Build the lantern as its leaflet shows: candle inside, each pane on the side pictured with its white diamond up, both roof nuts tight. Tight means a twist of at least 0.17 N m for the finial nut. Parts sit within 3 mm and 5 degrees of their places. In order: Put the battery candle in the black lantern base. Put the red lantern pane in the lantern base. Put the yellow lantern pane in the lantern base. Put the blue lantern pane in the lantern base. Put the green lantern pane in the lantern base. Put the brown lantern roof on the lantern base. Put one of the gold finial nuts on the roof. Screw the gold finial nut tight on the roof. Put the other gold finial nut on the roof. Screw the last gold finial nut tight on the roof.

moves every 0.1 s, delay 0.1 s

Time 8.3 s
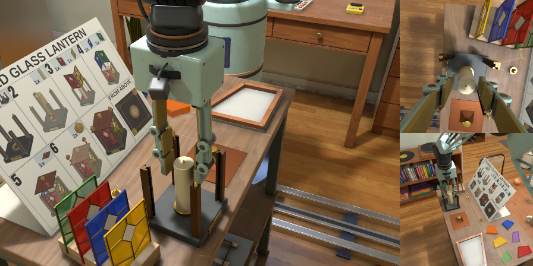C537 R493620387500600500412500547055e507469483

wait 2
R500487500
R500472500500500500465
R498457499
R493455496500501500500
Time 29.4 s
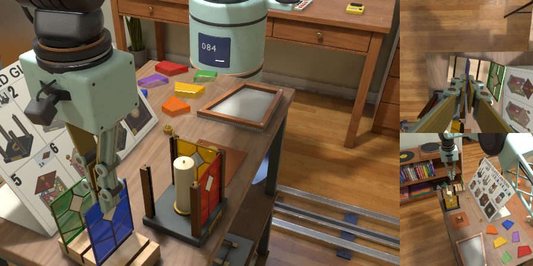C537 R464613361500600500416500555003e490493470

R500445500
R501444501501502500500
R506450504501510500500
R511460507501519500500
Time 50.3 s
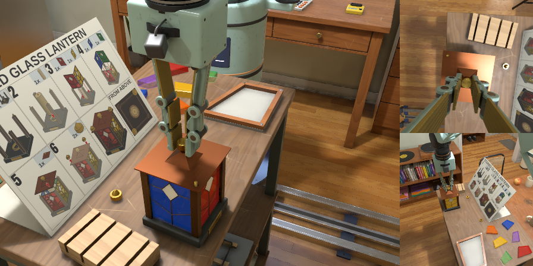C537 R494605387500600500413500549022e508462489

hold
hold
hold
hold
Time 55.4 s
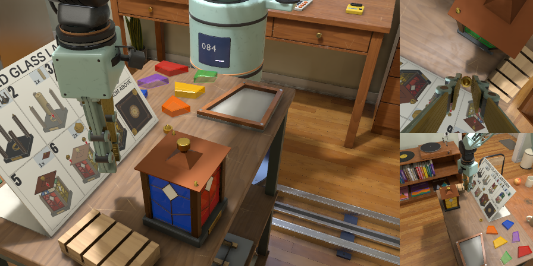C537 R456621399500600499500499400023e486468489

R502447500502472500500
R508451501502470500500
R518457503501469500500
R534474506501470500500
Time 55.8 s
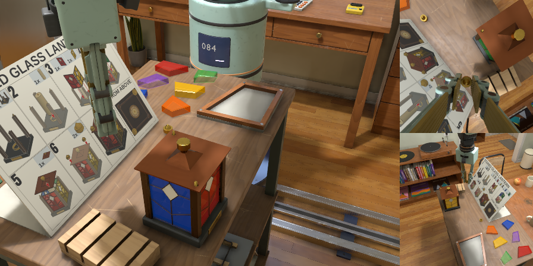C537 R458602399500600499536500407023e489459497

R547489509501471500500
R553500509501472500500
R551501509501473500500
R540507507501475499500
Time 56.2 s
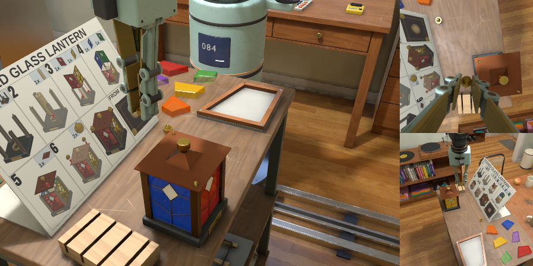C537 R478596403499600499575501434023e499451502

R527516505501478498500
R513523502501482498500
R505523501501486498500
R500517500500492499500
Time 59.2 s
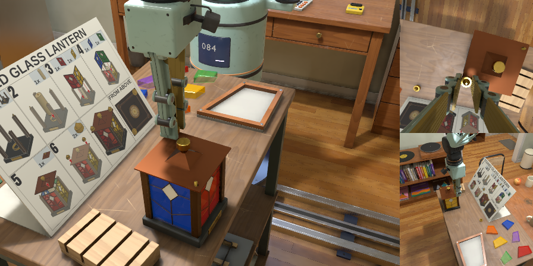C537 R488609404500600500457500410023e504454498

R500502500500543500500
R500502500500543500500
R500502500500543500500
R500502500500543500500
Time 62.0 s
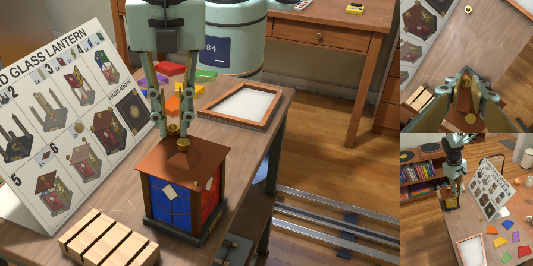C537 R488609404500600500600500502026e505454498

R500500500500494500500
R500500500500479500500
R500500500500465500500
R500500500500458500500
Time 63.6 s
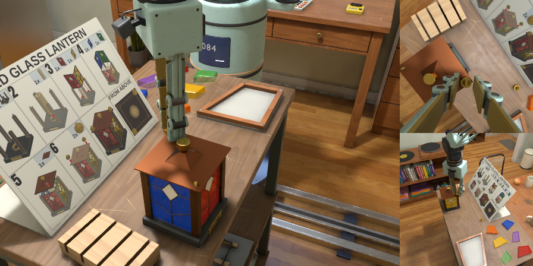C537 R488609405500600500458500591033e505454498

R500500500500458500500
R500499500500458500500
R500500500500458500500
R500500500500458500500
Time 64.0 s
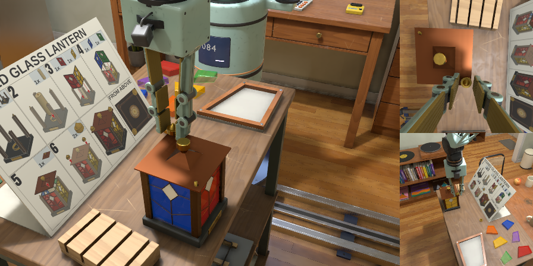C537 R488609404500600500417500555033e505454498

R500500500500457500500
R500500500500458500500
R500500500500458500500
R500500500500458500500
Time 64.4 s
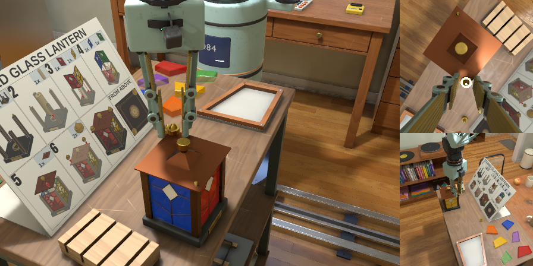C537 R488609405500600500401500488033e504454498

R500500500500458500500
R500500500500458500500
R500500500500458500500
R500500500500458500500
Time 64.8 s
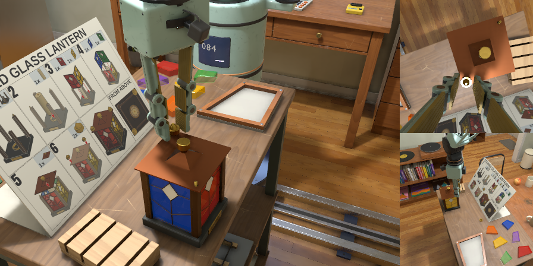C537 R488609404500600500426500433033e504454498

R500500500500458500500
R500500500500458500500
R500501500500458500500
R500500500500458500500
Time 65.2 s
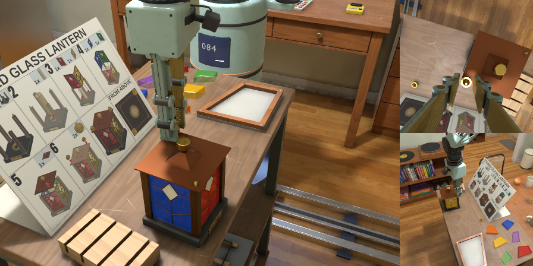C537 R488609404500600500479500402033e504454498

R500500500500458500500
R500500500500458500500
R500500500500458500500
R500500500500458500500
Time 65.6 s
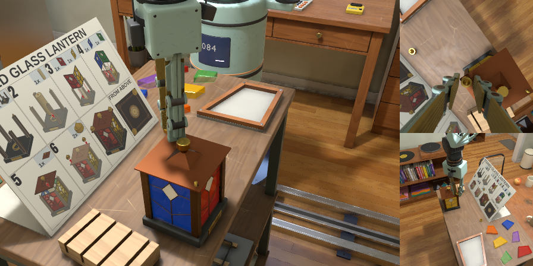C537 R488609404500600500540500409033e504454498

R500500500500458500500
R500500500500458500500
R500500500500465500485
R500500500500482500500
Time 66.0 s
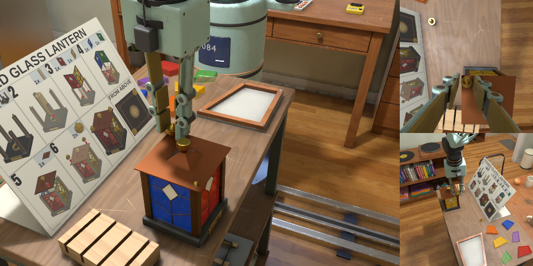C537 R488609404500600500586500449033e504454497

hold
hold
R500500500500500500500
hold
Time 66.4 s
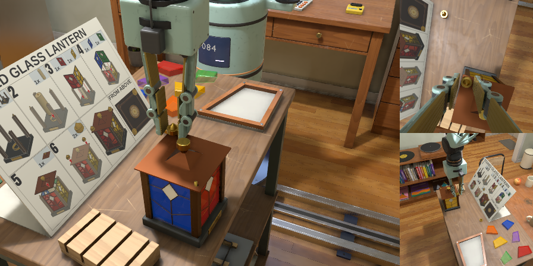C537 R488609404500600500593500464033e505454497

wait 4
R500500500500500500492
hold
hold
R500500500500517500500
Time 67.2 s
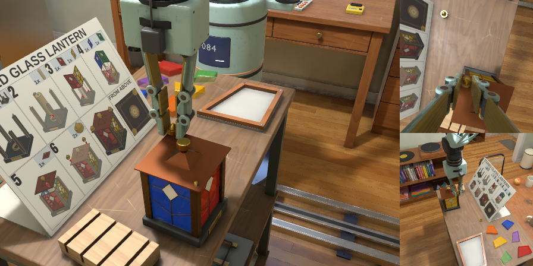C537 R488609404500600500593500464023e505454497

R500500500500535500500
R500500500500543500500
R500500500500542500500
R500500500500542500500
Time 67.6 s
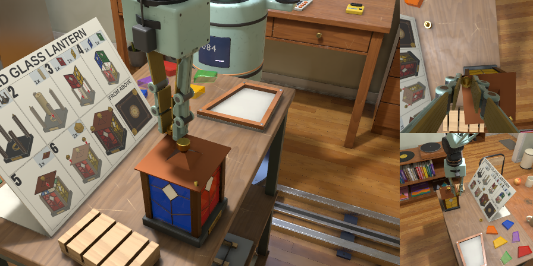C537 R488609404500600500577500436023e504454497

R500500500500542500500
R500500500500542500500
R500500500500542500500
R500500500500542500500
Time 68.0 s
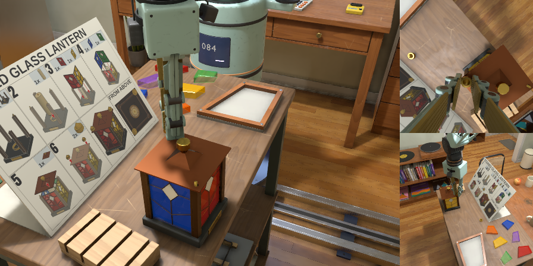C537 R488609404500600500518500402023e504454498

R500500500500542500500
R500500500500543500500
R500500500500542500500
R500500500500542500500
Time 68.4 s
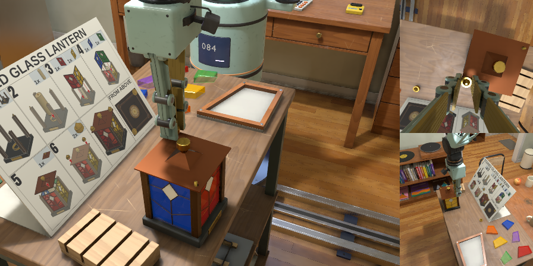C537 R488609405500600500456500410023e504454498

R500500500500542500500
R500500500500542500500
R500500500500542500500
R500499499500542500500
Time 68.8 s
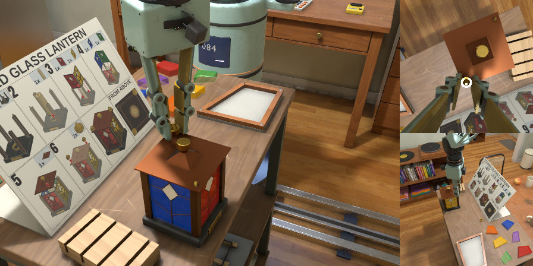C537 R488609405500600500412500452023e504454498

R500499499500542500500
R500499499500543500500
R500499499500543500500
R500499499500542500500
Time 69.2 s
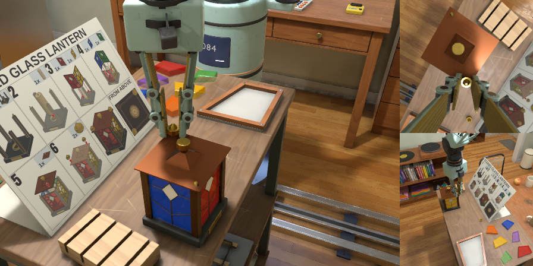C537 R488609405500600500401500513023e504454498

R499499500500542500500
R499499500500542500500
R499499500500542500500
R500499499500542500500
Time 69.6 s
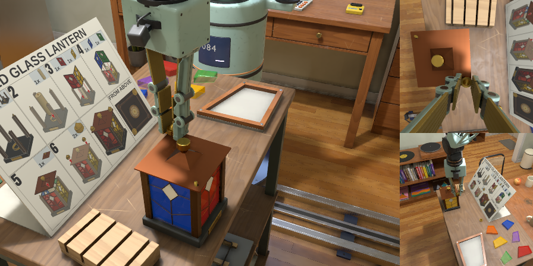C537 R488609405500600500427500568023e504454498

R500499500500542500500
R499499500500542500500
R499499500500543500500
R499499500500542500500
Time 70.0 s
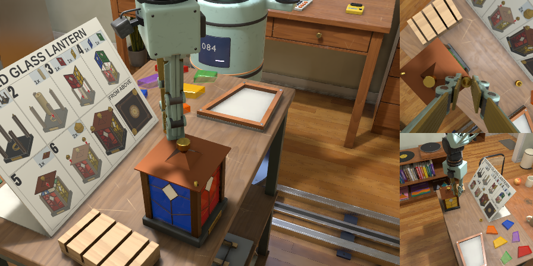C537 R488609405500600500480500598023e504454498

R499499500500542500500
R499499500500542500500
R499499500500542500500
R499499500500542500500
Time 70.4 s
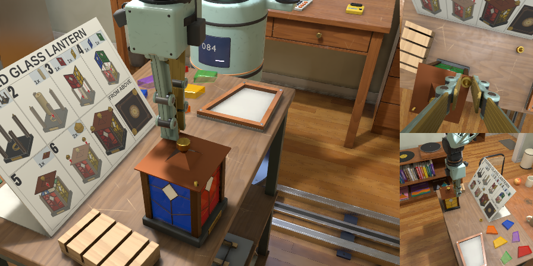C537 R488609404500600500541500591023e504454498

R499499500500543500500
R499499500500543500500
R499499500500542500500
R499499500500542500500
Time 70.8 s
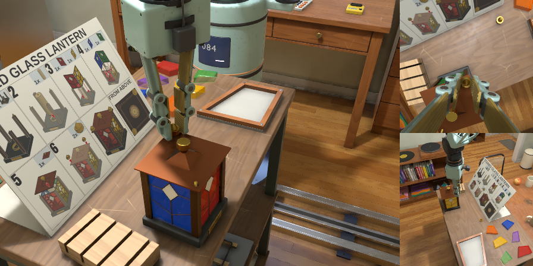C537 R488609404500600500587500549023e505454498

R499499500500537500510
R500499500500521500500
R500499500500507500500
R500500500
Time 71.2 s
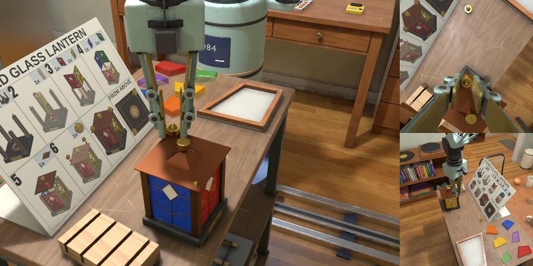C537 R488609404500600500600500502033e505454498

R500500500500494500500
R500500500500479500500
R500500500500465500500
R500500500500458500500
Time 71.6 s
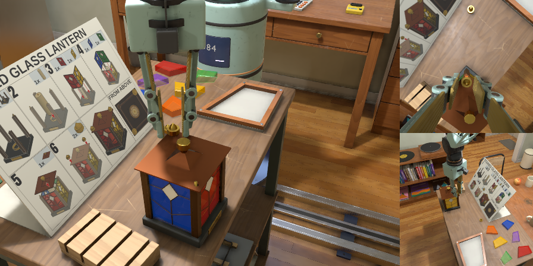C537 R488609404500600500599500514034e505454498

R500500500500457500500
R500500500500457500500
R500500500500458500500
R500500500500458500500
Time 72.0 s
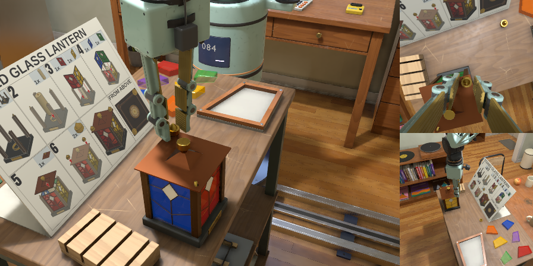C537 R488609404500600500572500569034e504454498

R500500500500458500500
R500500500500458500500
R500500500500458500500
R500500500500457500500
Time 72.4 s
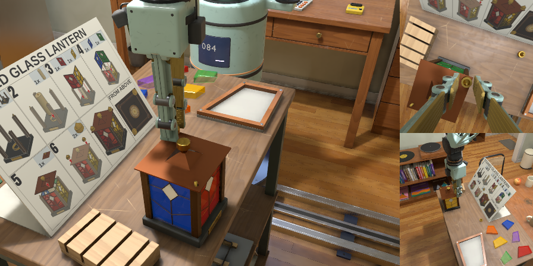C537 R488609404500600500526500596034e504454498

R500500500500458500500
R500500500500458500500
R500500500500458501500
R500500500500458501500
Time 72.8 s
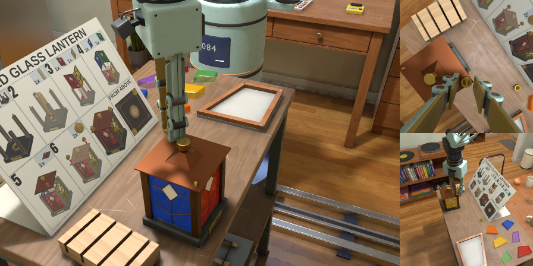C537 R488609404501600500458501591034e504454498

R500500500500458500500
R500500500500458500500
R500501500500458500500
R500500500500458500500
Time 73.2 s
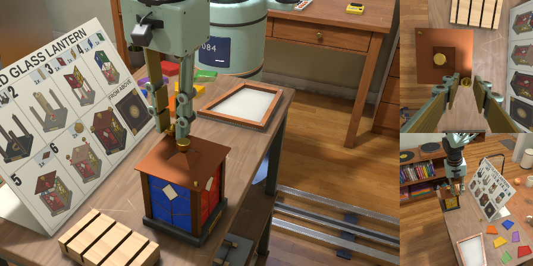C537 R488609404500600500413500549034e504454498

R499500500500458500500
R500500500500458500500
R501500500500457500500
R500500500500458500500
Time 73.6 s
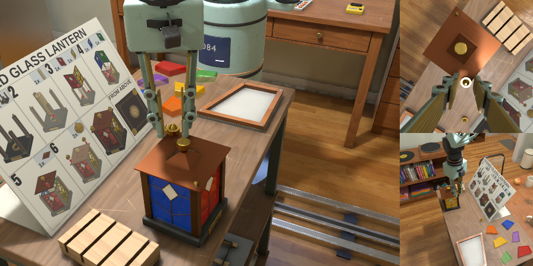C537 R488609404500600500401500489034e504454498

R500500500500458500500
R500500500500458500500
R500500500500458501500
R500500500500458501500
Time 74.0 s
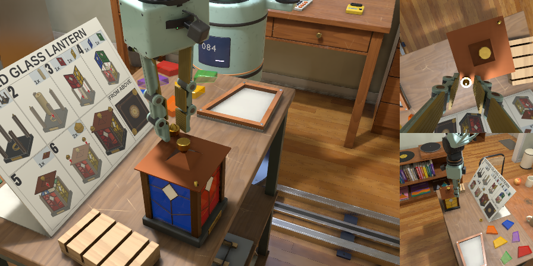C537 R488609404501600500426500433034e504454498

R500500500500458500500
R500500500500458500500
R500500500500458500500
R500500500500458500500
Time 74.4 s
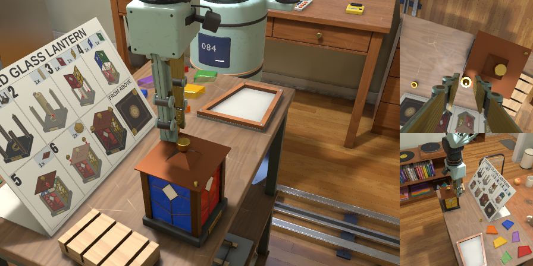C537 R488609404500600500479500402034e504454498

R500500500500458500500
R500500500500458500500
R500500500500458500500
R500500500500458500500
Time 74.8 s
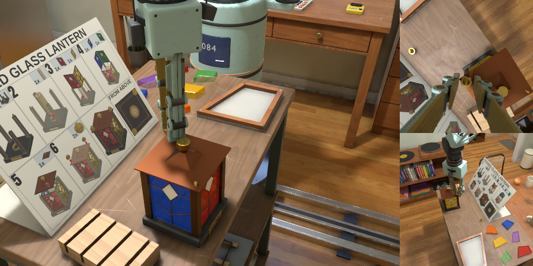C537 R488609404500600500541500409034e505454498

R500500500500458500500
R500500500500458500500
R500500500500466500484
R500500500500482500500
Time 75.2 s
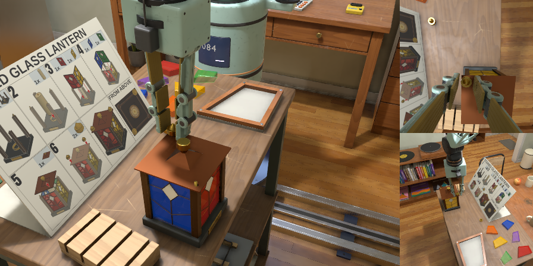C537 R488609404500600500586500449034e505454498

hold
hold
hold
R500500500500500500492
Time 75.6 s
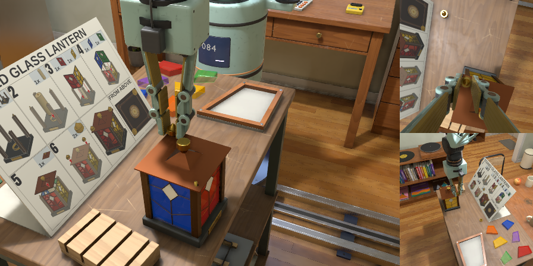C537 R488609404500600500593500464023e505454498

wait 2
R500500500500517500500
R500500500500535500500
R500500500500543500500
R500500500500542500500
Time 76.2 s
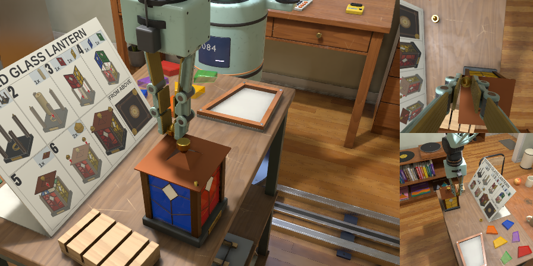C537 R488609404500600500582500442023e505454498

R500500500500542500500
R500500500500542500500
R500500500500542500500
R500500500500542500500
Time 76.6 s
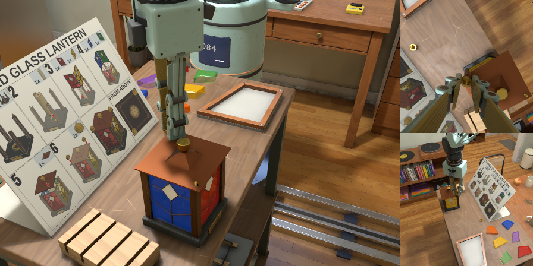C537 R488609404500600500533500405023e505454498

R500500500500543500500
R500500500500542500500
R500500500500542500500
R500500500500542500500
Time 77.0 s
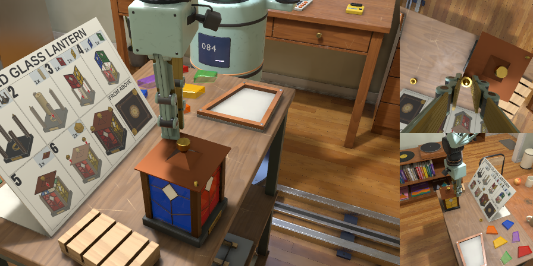C537 R488609405500600500471500404023e504454498

R500500500500542500500
R500500500500542500500
R500500500500543500500
R500500500500543500500
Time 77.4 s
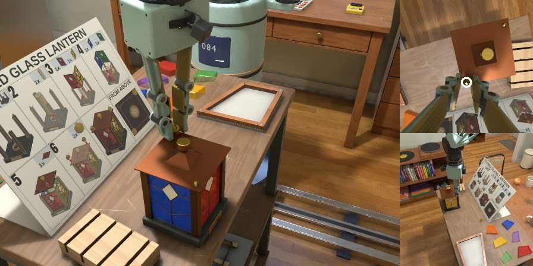C537 R488609405500600500421500439023e504454498

R500500500500542500500
R500500499500542500500
R500500499500542500500
R500500499500542500500
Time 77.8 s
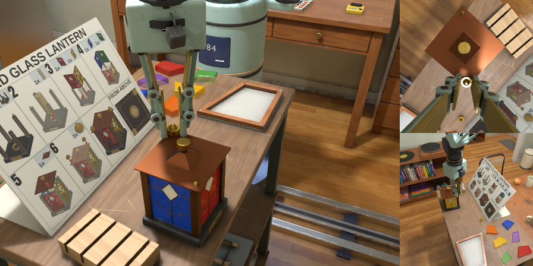C537 R488609405500600500400500497023e504454498

R500500500500542500500
R500500500500542500500
R499500500500542500500
R499500500500542500500
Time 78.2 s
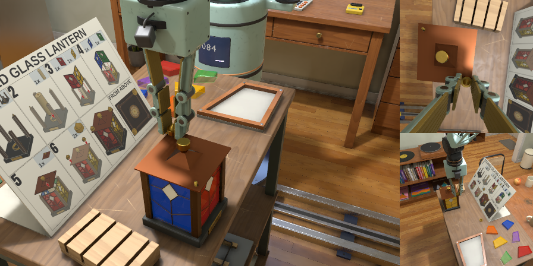C537 R488609405500600500417500556023e504454498

R500500500500543500500
R500500500500543500500
R500500500500542500500
R499500500500542500500
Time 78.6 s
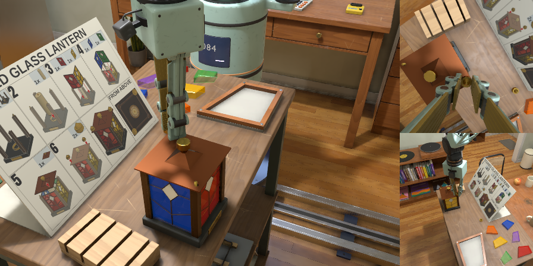C537 R488609405500600500466500594023e504454498

R499500500500542500500
R499500500500542500500
R499500500500542500500
R499500500500542500500
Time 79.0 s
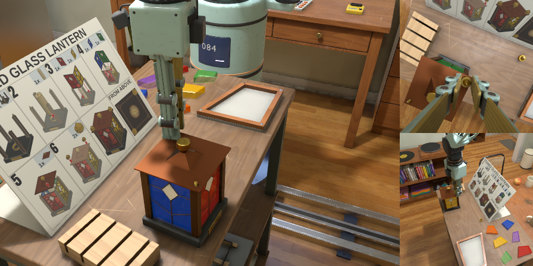C537 R488609404500600500527500596023e504454498

R499500500500542500500
R499500500500542500500
R499500500500543500500
R499500500500543500500
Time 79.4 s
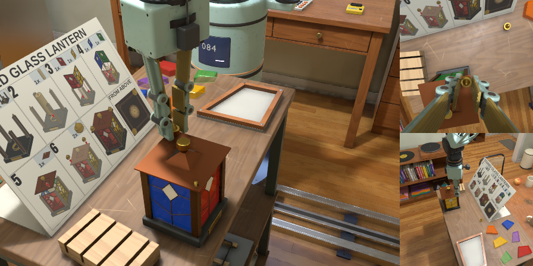C537 R488609404500600500578500563023e504454498

R499500500500542500500
R500499500500537500510
R500499500500521500500
R499499500500507500500
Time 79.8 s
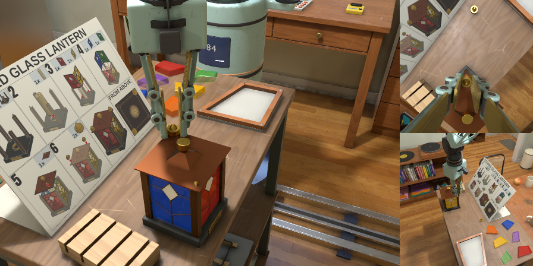C537 R488609404500600500600500507023e505454498

hold
R500500500
hold
R501501500500494500500
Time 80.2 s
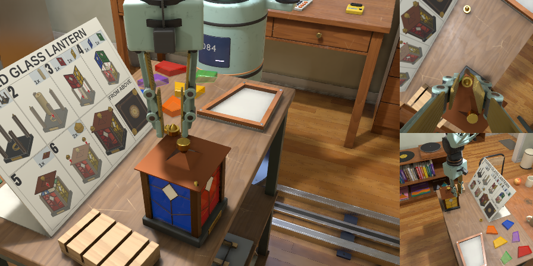C537 R488609404500600500600500501033e504454498

R500501500500479500500
R500500500501465500500
R500500500501459500500
R500500500500459500500
